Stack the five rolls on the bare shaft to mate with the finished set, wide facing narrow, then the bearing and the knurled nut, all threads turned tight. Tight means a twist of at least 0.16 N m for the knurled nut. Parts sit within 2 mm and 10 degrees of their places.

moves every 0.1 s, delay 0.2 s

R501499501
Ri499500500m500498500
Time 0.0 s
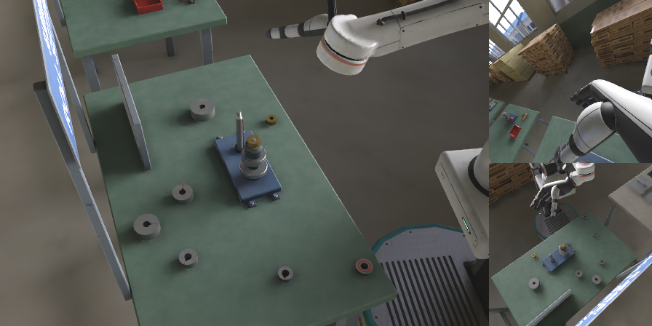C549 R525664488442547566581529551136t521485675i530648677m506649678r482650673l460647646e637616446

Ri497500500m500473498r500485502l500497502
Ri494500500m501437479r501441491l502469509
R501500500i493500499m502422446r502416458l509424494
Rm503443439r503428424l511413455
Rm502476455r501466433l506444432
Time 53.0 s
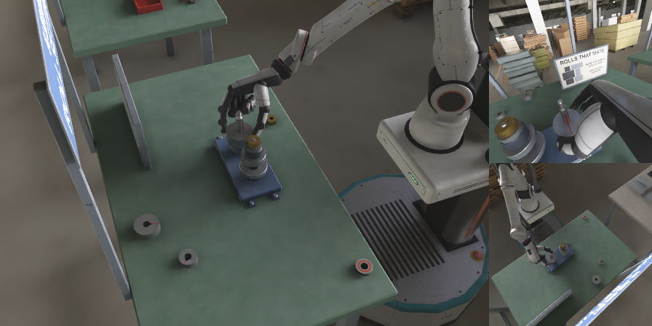C549 R488753500480571433405501530045t522521677i521612678m509564588r485561579l469560572e608641518

R501500500
R501501500t503526496
R501502499
R501503499
R501504499
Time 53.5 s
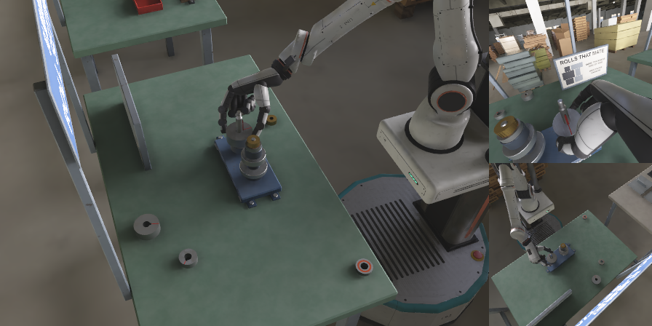C549 R488753500480571433405501530045t522521677i521612678m509564588r485561579l469560572e608641518

R501497500
hold
hold
hold
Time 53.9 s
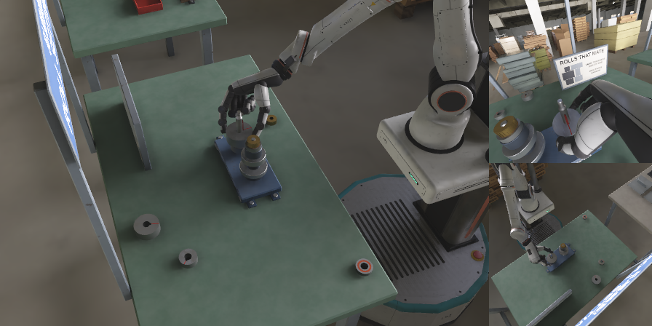C549 R489753500480571433405501530045t521521677i521612678m509564588r485561579l469560572e608641518

hold
hold
R501497501
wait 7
R501500499t503520497i502480497
R501498499t501507499i501493499r501500500l499500500
R502489500500501500500t500499500i500501500
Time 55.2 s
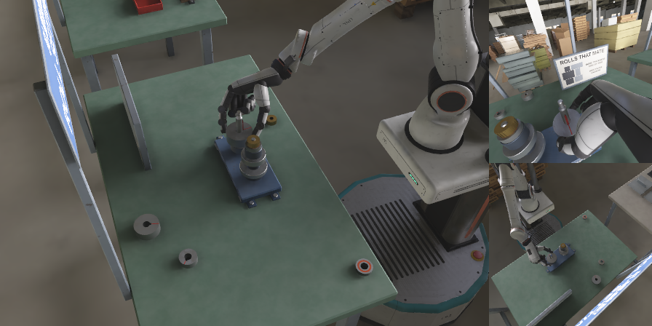C549 R488753500480571433405501530045t521521677i521612678m509564588r485561579l469560572e608641518

R502478501500502500500i500501500
R502468503500502500500t501499500i500502500
R503465504501502499500t500496500i500504500m500499503r500499502l501500502
R502462504501502500500t500491500i500509500m500499508r499499502l502496504
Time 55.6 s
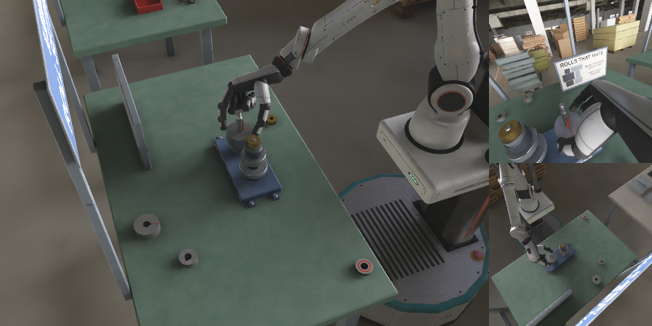C549 R489746501478571433405501532047t521520677i521613678m509564588r486561579l468560572e615639516

R502462502500503500500t500491500i500508500m500500510r499497509l502495506
R501461498500504500500t500494500m500500509r499498506l501498505
R500459491500504500500m500500508r500499504l501500504
R498462480500505500500m500499506r500498505l501500502
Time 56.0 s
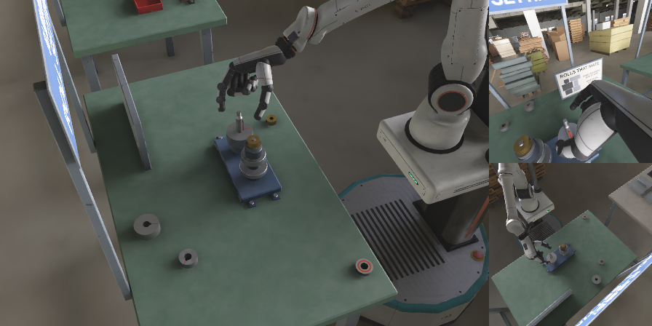C549 R489728502475571435407501537060t521511677i521622678m509563598r486558587l469555578e626637513

R496468472500507499500m500499504l501500502
R495473470500507500500m500499502r500498504l500500502
R496478474500506500500r500500503l500500502
R497482477500505500500r500501502l500500503
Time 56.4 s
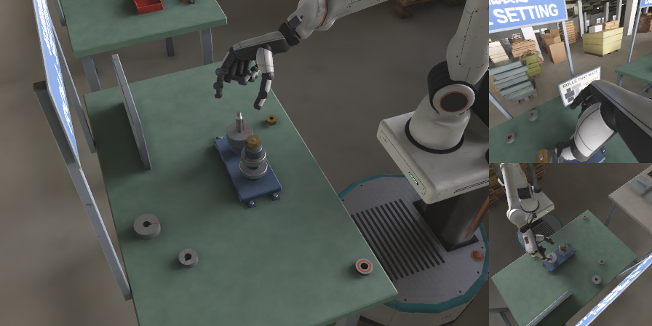C549 R487714491469572438411501546060t521510677i521622678m509562605r486556591l469556581e636637511

R497482478499505500500r500501502
R497486479499506500500l501500502
R497492481500506500500
R498496482500505500500l501500501
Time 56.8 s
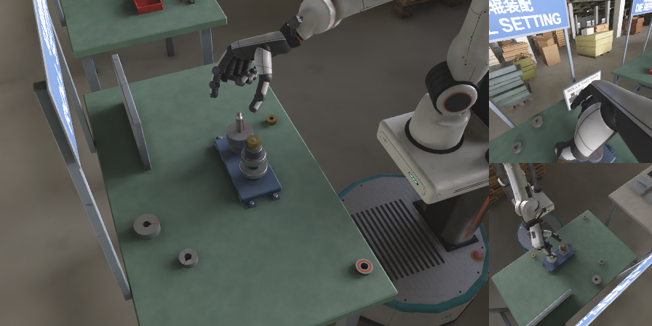C549 R485707482464572440415501553060t521510677i521622678m509561605r486557594l469556584e638637511

R498497482500505500500
R498497482500506500500
R497496482499506500500
R497499481499506500500
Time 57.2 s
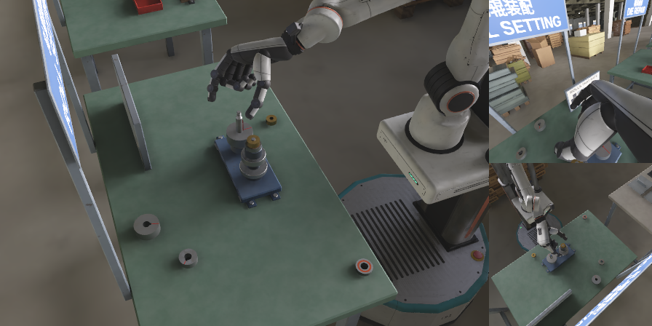C549 R484706475460572443419501559060t521510677i521622678m509561605r486557594l470556584e637637511

R498505480500507500500
R497508479500508500500
R497507479500508501500
R497508478500508501500
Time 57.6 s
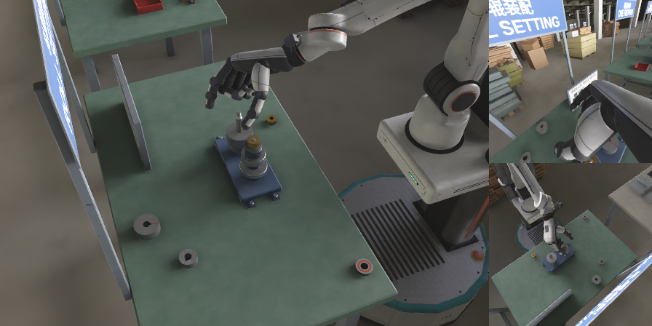C549 R482707465454572448426501568060t521510677i521622678m509561605r486557594l470556584e633637511

R495517469500512500500
R494527460500516500500
R493535456500518501500
R494537457500518501500
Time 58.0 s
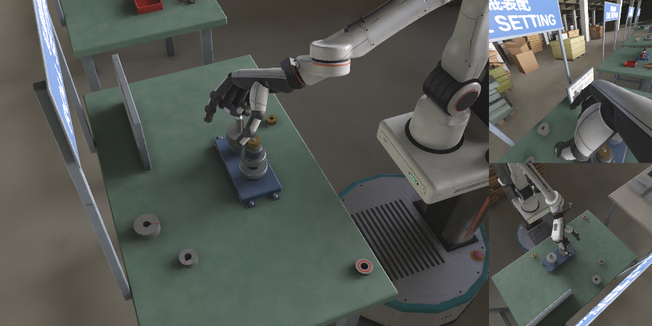C549 R480713455447572456437501578060t521510677i521622678m509561605r486557594l470556584e623638504

R494539459500517500500
R494539461500517500500
R493539462500517500500
R494537462499516500500
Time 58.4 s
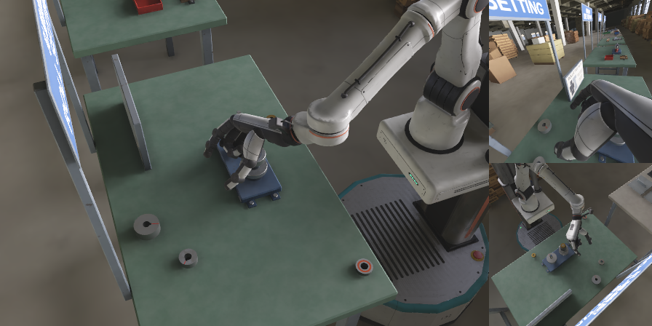C549 R476729438437572472460500592060t521510677i521622678m509561605r486557594l470556584e604646485

R495534465499515500500
R495532467500514500500
R494531469500513500500
R494528472500512501500
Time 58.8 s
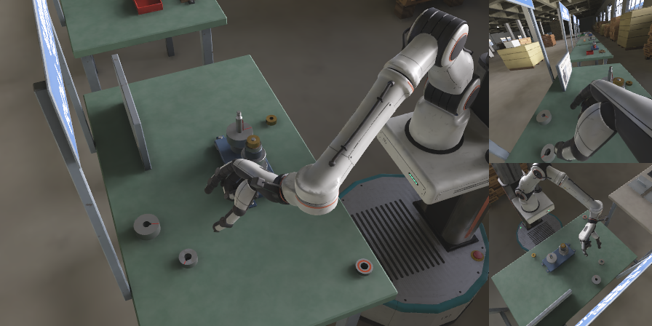C549 R473747420432572491487500599060t521510677i521622678m509561605r486557594l470556584e590664464

R495526474499511501500
R496521478499509500500
R497515485500506500500
R498507492
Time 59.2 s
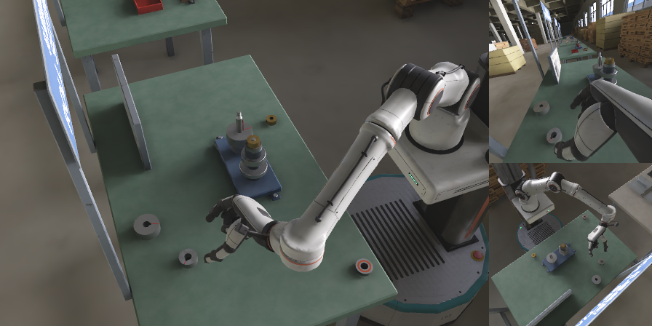C549 R471758410431573503503500600060t521510677i521622678m509561605r486557594l470556584e581687450

R499501497499500501500
R500497501
hold
hold
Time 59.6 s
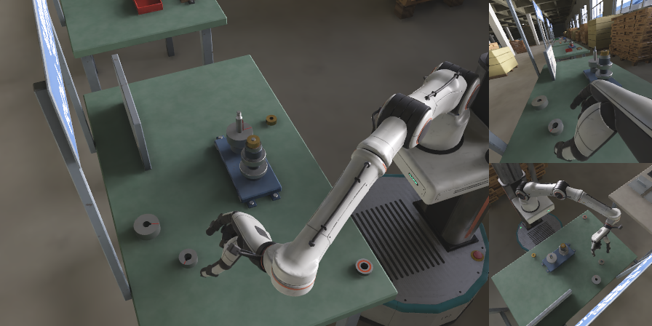C549 R470761407431572506508500600060t521510677i521622678m509561605r486557594l470556584e580693448

hold
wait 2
R500499502
hold
hold
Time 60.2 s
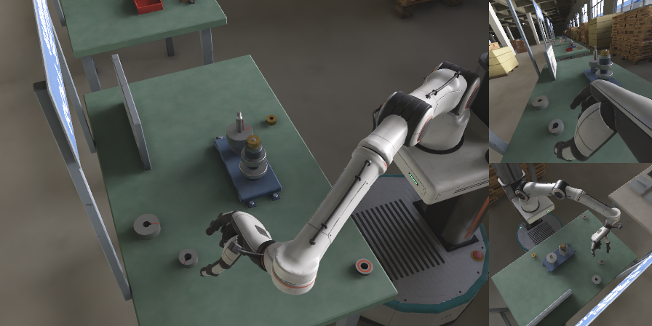C549 R470761407431572505507500600060t521510677i521622678m509561605r486557594l470556584e580693448

hold
R493506504t500505500i500495500
R485514506t500511500i500489500
R479521506t500512500i500488500
R477521505t500511500i500488500
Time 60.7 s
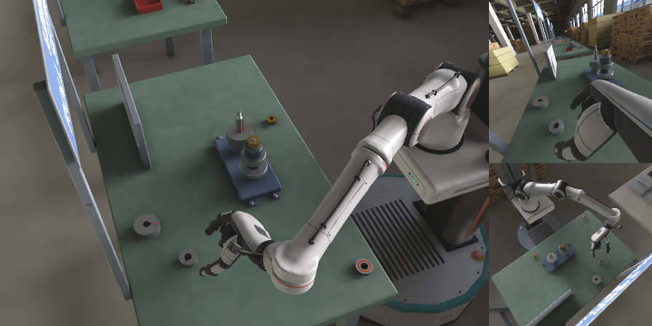C549 R468763408431572505507500600057t521512677i521620678m509561605r486557594l470556584e578696448

R478519504t500510500i500488500
R483513502t500509500i500488500
R491506501t500509500i500488500
Rt499510500i500487500
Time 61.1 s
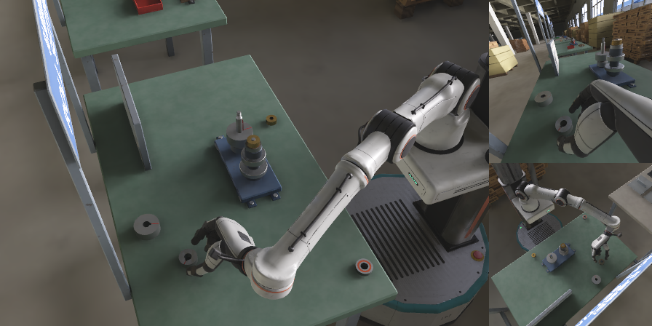C549 R458772410431573505507500600035t521526677i521604678m509561605r486557594l470556584e573711447

Rt499510500i500488500
Rt499500499i500497499
Rt500506498i501492497m500500499r500500498l500500499
Rt501513497i502486496m500500496r500500496l501500496
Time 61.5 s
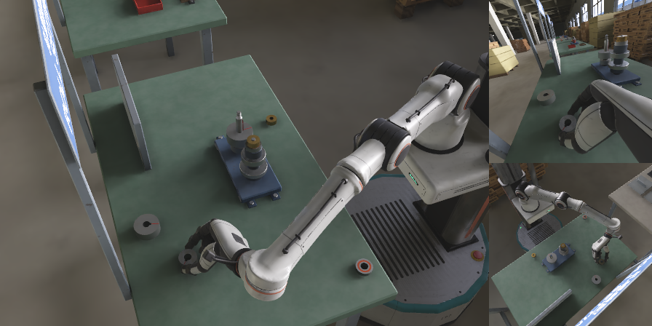C549 R457772410431572505507500600024t522533677i521595679m509561605r486557594l470556584e573713447

R501501501t501518496i503482495r500500496
Rm500500495r500500496l501501496
Rt500519496i502482495m500500495r500500496l501501496
Rt500518496r500500496
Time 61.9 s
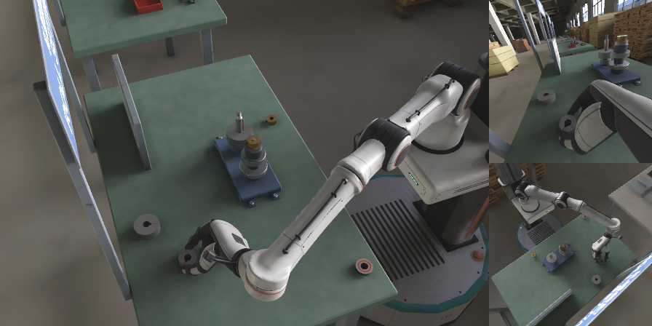C549 R457773410431572505507500600023t522533676i522594678m509562601r486557590l470556580e573713447

Rm500500496r500501496l500501497
Rm500500496r500501496l500501497
hold
Rm500500496r500501496l500501497
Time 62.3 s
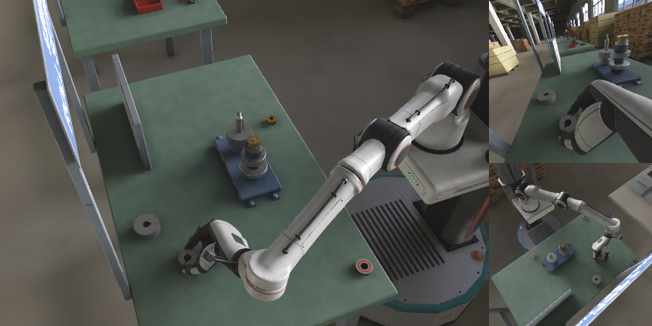C549 R456772410431572505507500600023t522533676i521594678m510562596r486557586l470557577e573713447

hold
Rm500501497r499501497l500501498
hold
Rm500502498r499502499l500501499
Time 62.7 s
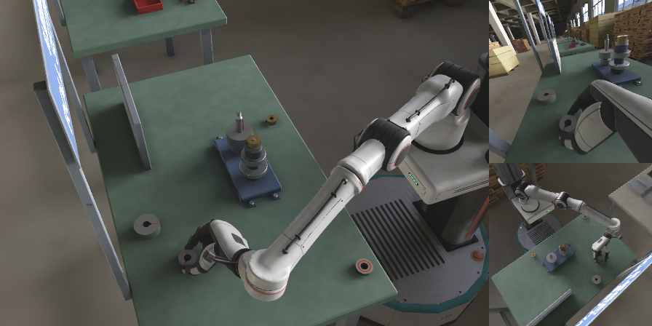C549 R456772410431572505507500600023t522533676i521594678m510562591r486558581l469559573e573713447

R501499502500499500500
R501491503500496500500
R502481505500493500500t500515497i502485496r500502499
R503472509499490500500i502486497
R505470513499488500500t502516497i503484496
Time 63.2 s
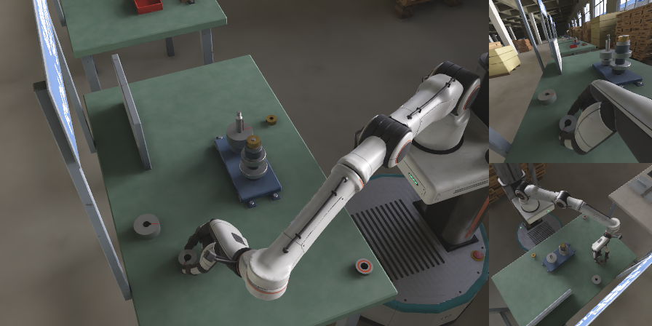C549 R456771410431572502503499600024t521533676i521594678m510564589r485560580l469560572e574702449

R506469516500487500500t502518496i503482495
R507469518500487499500
R507466522500486499500
R507464525500484499500
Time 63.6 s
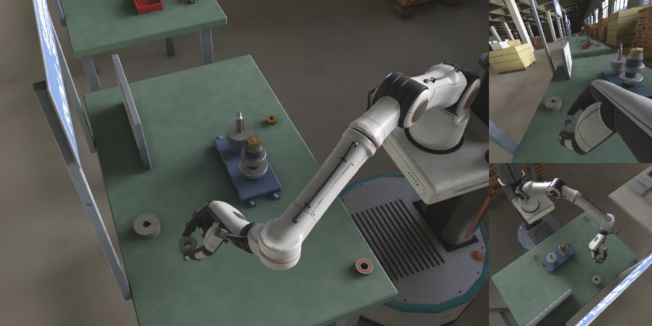C549 R458759414431571489484500599024t521533676i521594678m510564589r486561580l469560572e581676459

R508463526500483499500
R508461528500482500500
R508460528500482500500
R507461527500482499500
